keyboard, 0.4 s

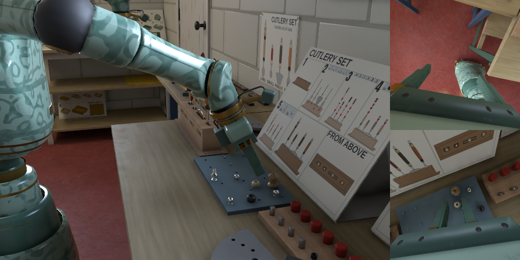R 127 343 754, 45 89 3, 8 0 -100, 30. L -260 212 1430, 0 100 0, 24 0 -97, 110. Base. Camera 402, 0 33 94, 100 1 0

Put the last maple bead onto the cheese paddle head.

R> d2 f11 s2
